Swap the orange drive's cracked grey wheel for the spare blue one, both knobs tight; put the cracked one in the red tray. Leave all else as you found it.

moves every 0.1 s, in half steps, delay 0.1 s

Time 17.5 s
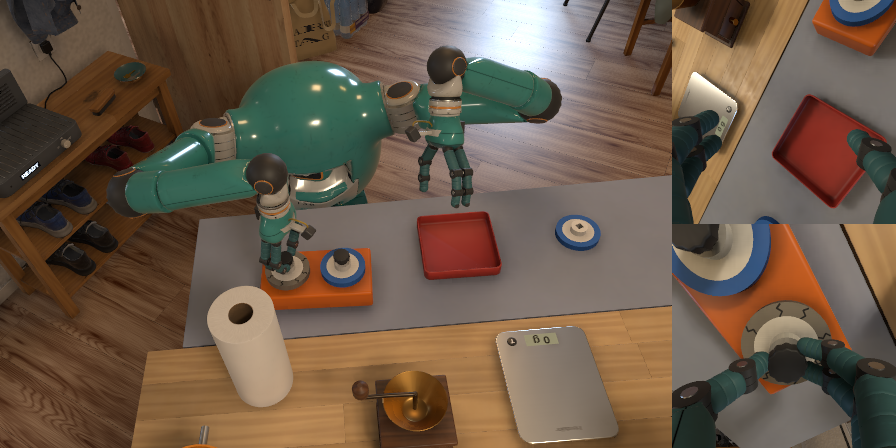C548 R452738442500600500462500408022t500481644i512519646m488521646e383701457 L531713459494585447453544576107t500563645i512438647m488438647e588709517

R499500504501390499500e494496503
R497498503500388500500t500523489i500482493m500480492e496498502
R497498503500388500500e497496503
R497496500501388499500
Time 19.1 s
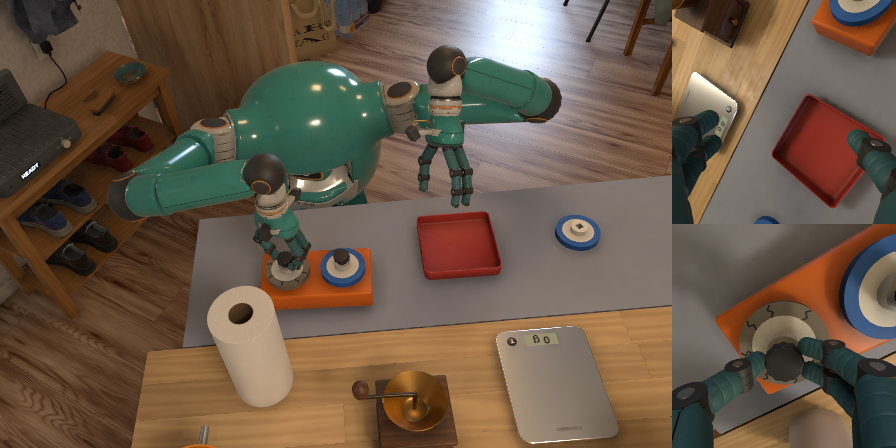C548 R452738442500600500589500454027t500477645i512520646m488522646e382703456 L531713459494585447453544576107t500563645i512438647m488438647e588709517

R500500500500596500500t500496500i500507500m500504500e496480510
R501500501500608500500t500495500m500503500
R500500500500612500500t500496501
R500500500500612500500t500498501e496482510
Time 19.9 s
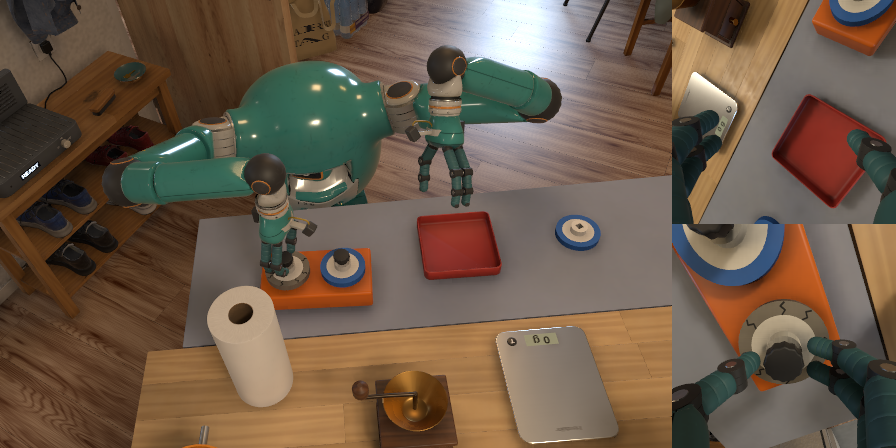C548 R452738442500600500456500410039t500471646i512527646m488527646e382697459 L531713459494585447453544576107t500563645i512438647m488438647e588709517

R500500500500612500500
R499500499500612500500e499478513
R500500500500614500500
R500500500499614501500
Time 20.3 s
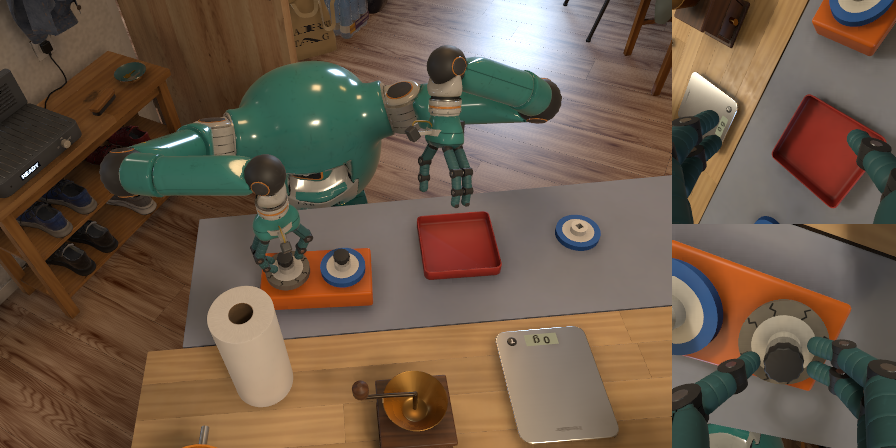C548 R452738442500600500402500482039t500471646i512527646m488527646e381691462 L531713459494585447453544576107t500563645i512438647m488438647e588709517

R500500500499614501500
R500500500500612500500
R500500500500612500500
R500500500499614501500e500496503
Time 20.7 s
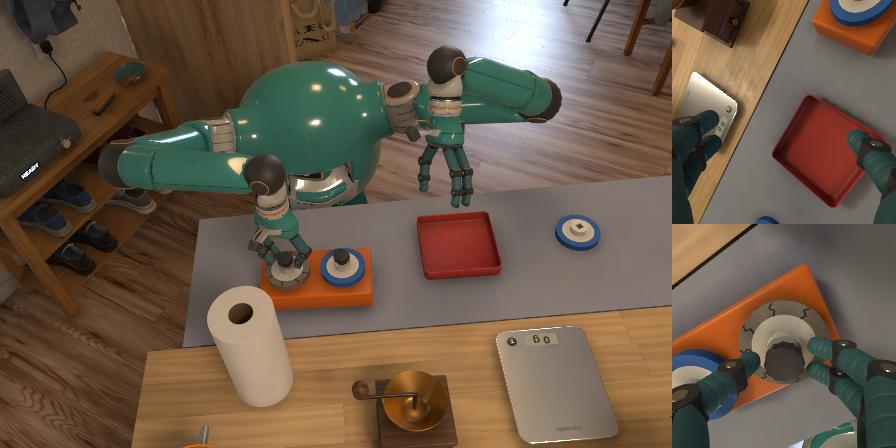C548 R452738442500600500421500561039t500471646i512527646m488527646e381689464 L531713459494585447453544576107t500563645i512438647m488438647e588709517

R500498500499614501500e500504497
R500500500500612500500
R500500500500612500500e500500500
R500500500500614500500t500504500i500497500m500496500
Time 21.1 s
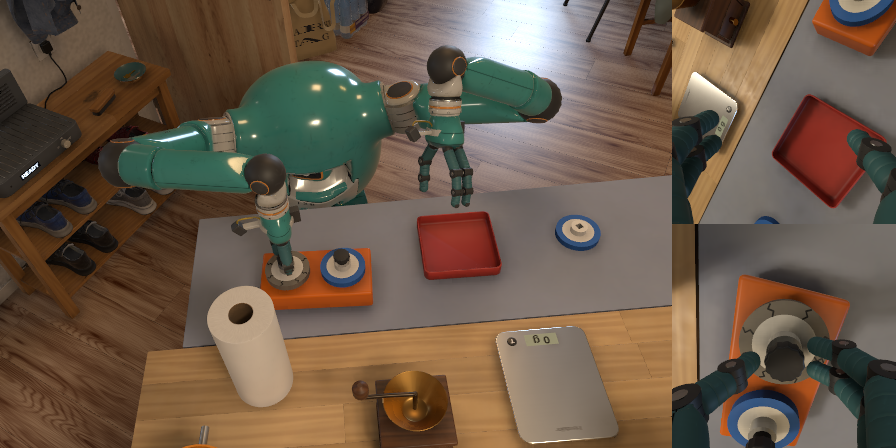C548 R452738442500600500492500600039t500471646i512527646m488527646e381689464 L531713459494585447453544576107t500563645i512438647m488438647e588709517

R500502500500614500500t500511500i500489500m500490500e500500500
R500500500500614500500t500507498i500495499m500495499
R500500500501612501500t500502500i500499500m500498500e500504497
R500500500501604501500t500503499i500499500m500499500
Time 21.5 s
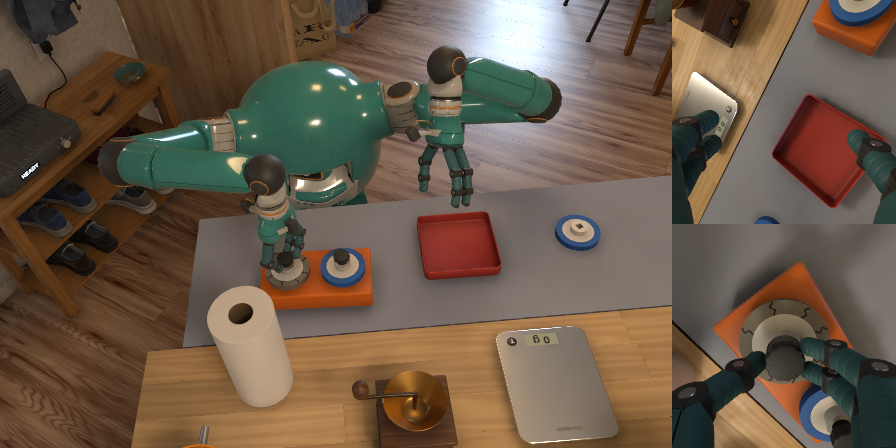C548 R452738442500600500561500579027t500477645i512521646m488521646e381688464 L531713459494585447453544576107t500563645i512438647m488438647e588709517

R500500500500562500500t500514496i500490498m500490498e500504497
R500498503500510500500t500525490i500482494m500482494
R500500503500466500500t500529486i500479492m500479492
R500500503500438500500
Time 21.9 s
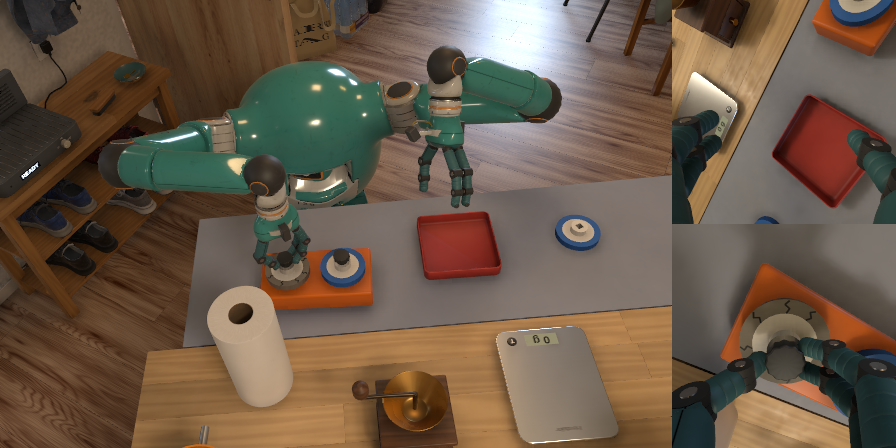C548 R452738442500600500580500560022t500480645i512520646m488518646e381690463 L531713459494585447453544576107t500563645i512438647m488438647e588709517

R500498503500412500500t500527487
R500498503500394500500t500526488m500482493
R500498503500386500500t500525488i500481493e501516490
R500498503500384500500t500525489e498508496
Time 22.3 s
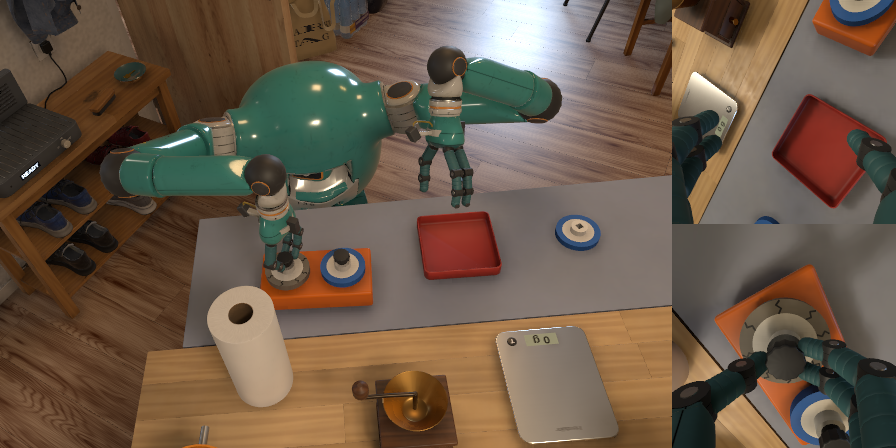C548 R452738442500600500522500598022t500480645i512520646m488518646e381693461 L531713459494585447453544576107t500563645i512438647m488438647e588709517

R499498501500384500500t500524489m500483493
R499498501500384500500e497512494
R499498501500384500500
R497498500500384500500
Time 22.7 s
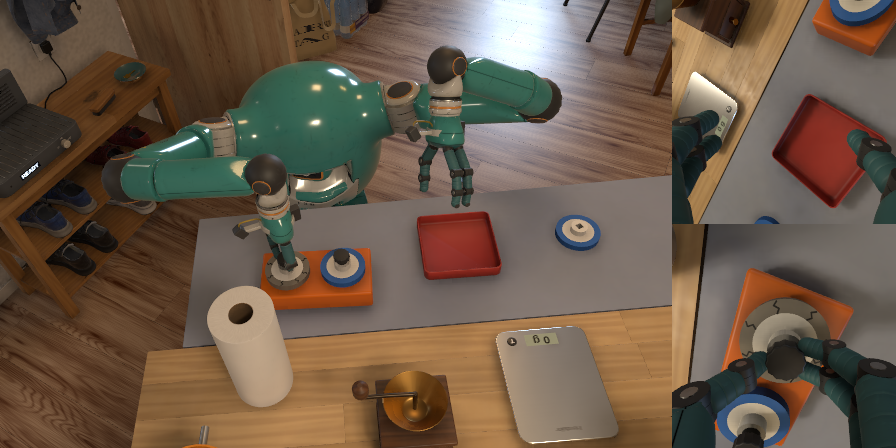C548 R452738442500600500442500582022t500480645i512520646m488518646e382696460 L531713459494585447453544576107t500563645i512438647m488438647e588709517

R497498500501384499500
R497498500500384500500e500516492
R499498499500384500500
R497498497500384500500
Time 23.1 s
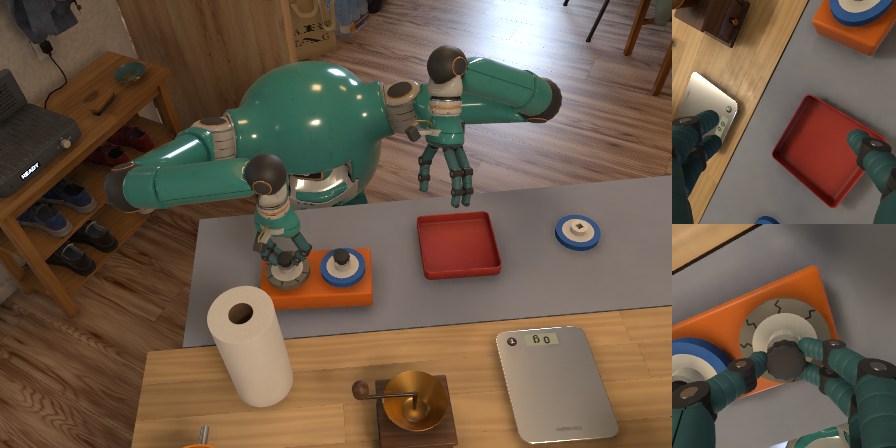C548 R452738442500600500402500522022t500480645i512520646m488518646e382699458 L531713459494585447453544576107t500563645i512438647m488438647e588709517

R497498497501384499500e501516493
R497498497500384497500e497496503
R498498496499386499500
R500498497499384499500e501502499
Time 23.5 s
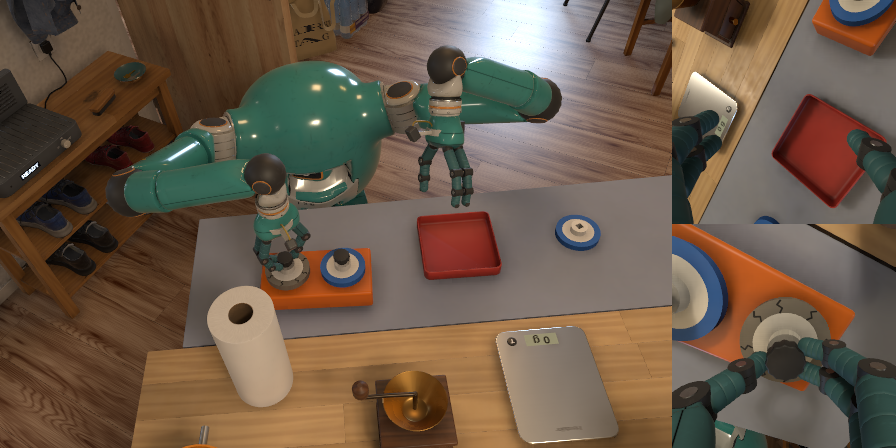C548 R452738442500600500425500434022t500480645i512519646m488518646e382702457 L531713459494585447453544576107t500563645i512438647m488438647e588709517

R500498497500384500500
R501498496501384499500e500494503
R501498496501384499500
R503498497500384497500e500500500
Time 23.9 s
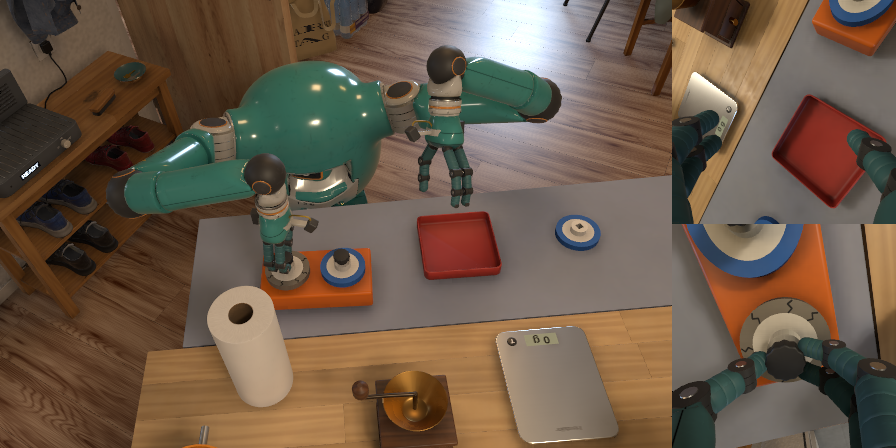C548 R451738442499600500488500401022t500480645i512519646m488518646e382702456 L531713459494585447453544576107t500563645i512438647m488438647e588709517

R503498497500384497500e500494503
R503496497500384497500
R504494498500384500500e505510494
R504494498500392500500
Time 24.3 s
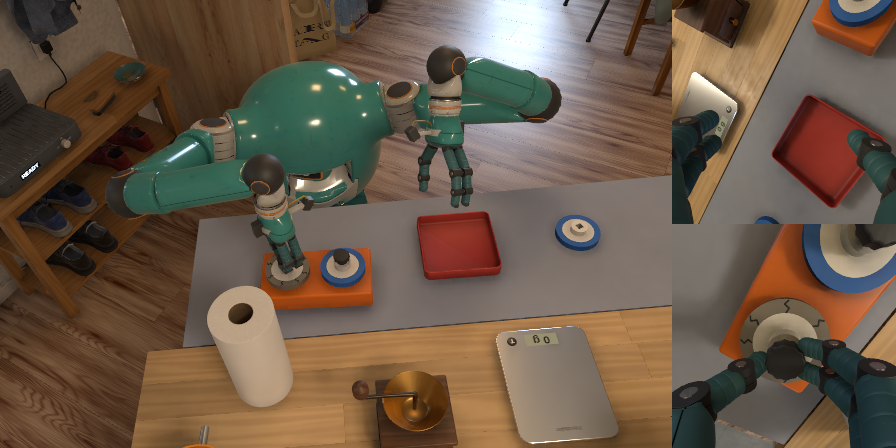C548 R451738442500600500573500432022t500480645i512519646m488518646e382703456 L531713459494585447453544576107t500563645i512438647m488438647e588709517

R503494500500432500500
R504494501501474499500
hold
R504494501499498499500
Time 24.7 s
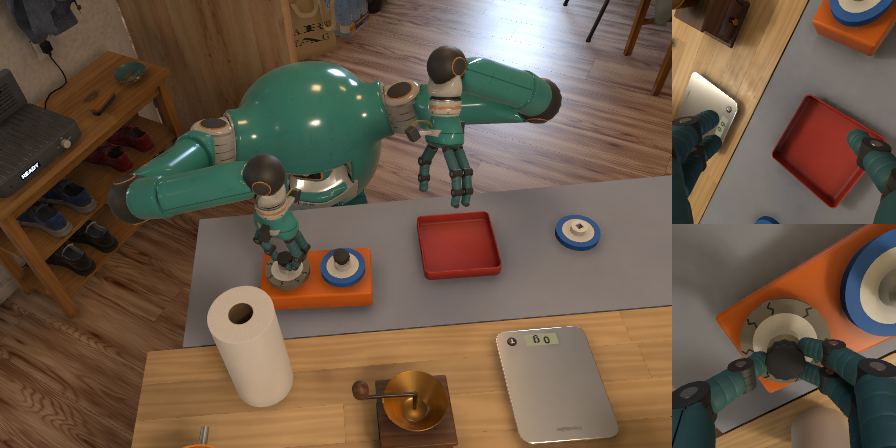C548 R451738442500600501590501456022t500480645i512519646m488518646e383704455 L531713459494585447453544576107t500563645i512438647m488438647e588709517

hold
hold
R503496503500494500500t500518493i500487496m500488496
R503500503500492500500t500506498i500495499m500496499
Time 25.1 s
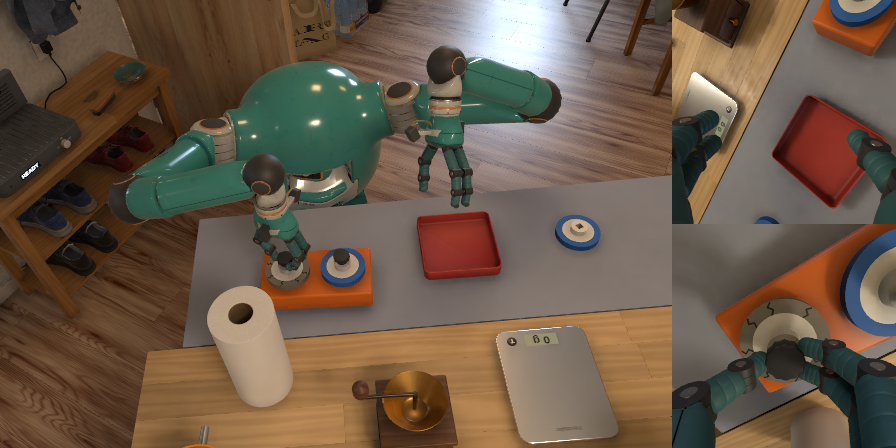C548 R451738442500600500590500457022t500480645i512520646m488518646e383704455 L531713459494585447453544576107t500563645i512438647m488438647e588709517

R503500503500496500500t500499500i500501500m500501500
R503500503500508500500t500498500i500502500m500502500
R501500501500538500500t500498500i500503500m500503500e497488506
R501500501500570500500t500497500i500504500m500504500
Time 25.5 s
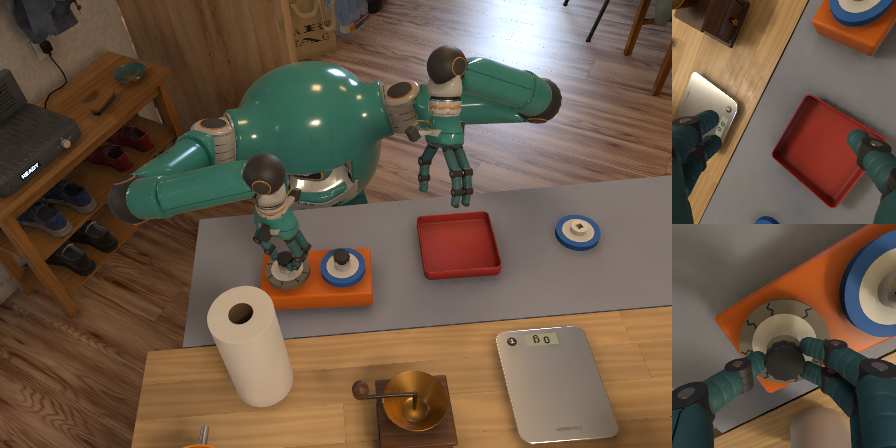C548 R451738442500600500589500453027t500477645i512521646m488520646e383705455 L531713459494585447453544576107t500563645i512438647m488438647e588709517

R501500501500594500500t500495500i500505500m500507500
R500500500500608500500e496480510
R499500499500612500500i500503500
R497500500500612500500
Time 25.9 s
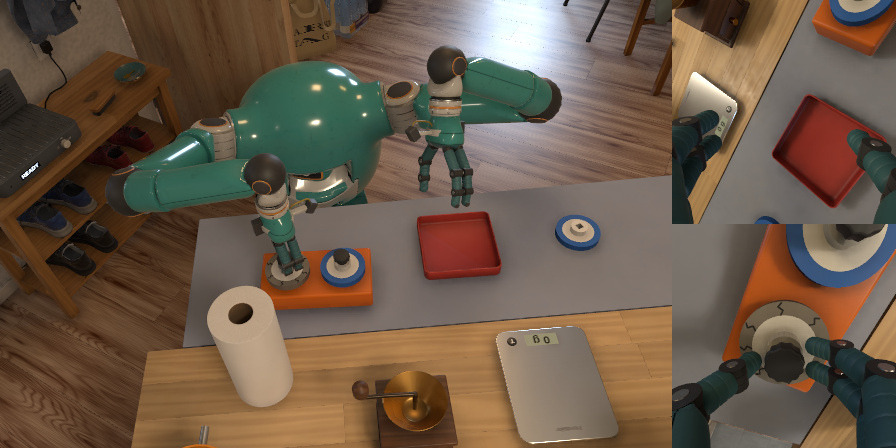C548 R452738442500600500527500404038t500472646i512526646m488527646e382700458 L531713459494585447453544576107t500563645i512438647m488438647e588709517

R499500501500612500500
R500498500499614501500e500478511
R500500500500614503500
R500500500500614500500
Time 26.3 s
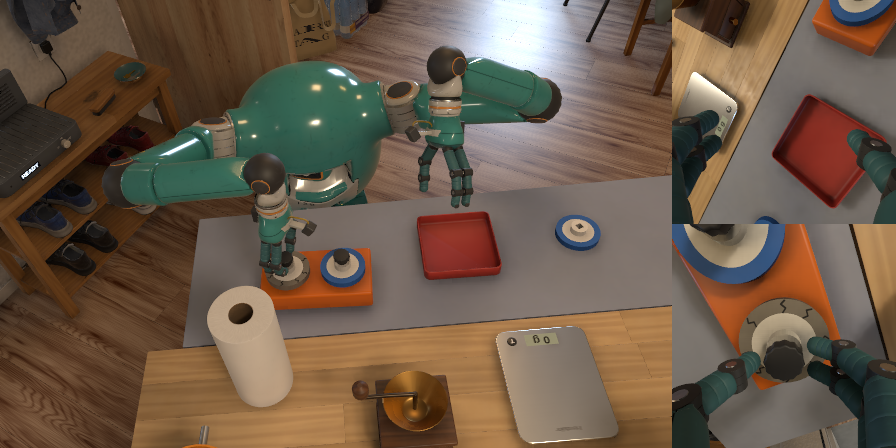C548 R451738442500600500447500415039t500471646i512527646m488528646e381696459 L531713459494585447453544576107t500563645i512438647m488438647e588709517

R500500500500614500500e498480511
R500500500500612500500
R500498500499612501500
R500500500499614501500e501478514
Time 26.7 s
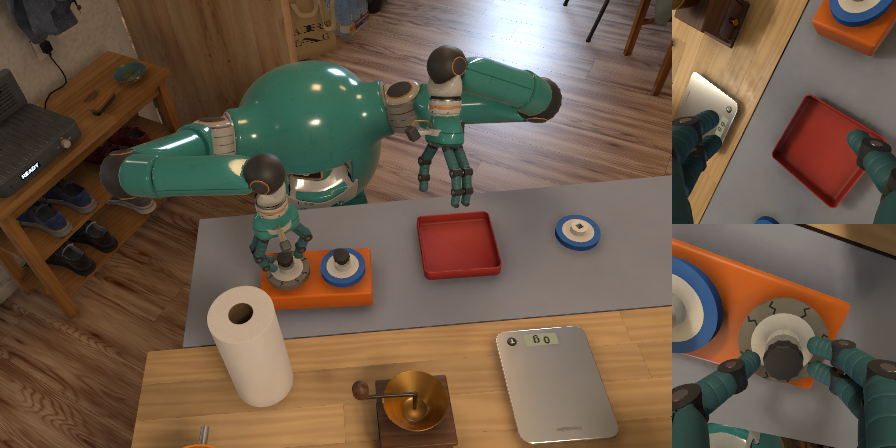C548 R451738442500600500404500472039t500471646i512527646m488528646e381693461 L531713459494585447453544576107t500563645i512438647m488438647e588709517

R500500500500614500500
R499500499500612500500
R499500499500612500500
R500500500499614501500e502494504
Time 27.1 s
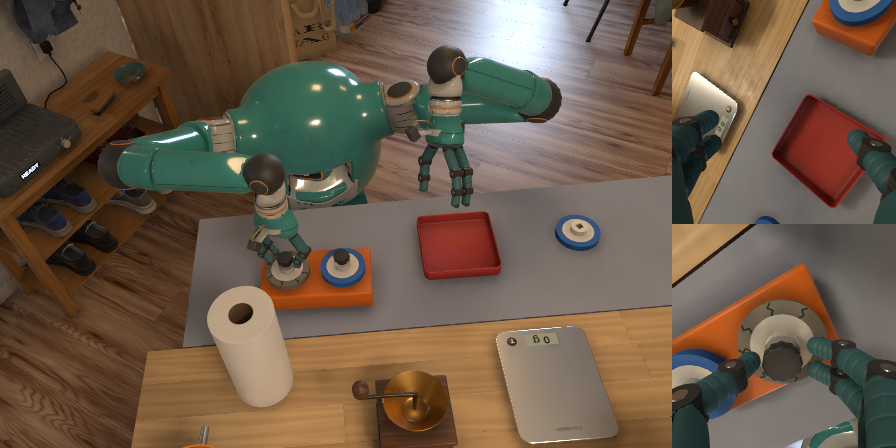C548 R451738442500600500415500552039t500471646i512527646m488528646e381690464 L531713459494585447453544576107t500563645i512438647m488438647e588709517

R500500500499614501500
R500500500500614500500e501502499
R500498500500612500500
R499500499500612500500t500504500i500497500m500496500e500502497
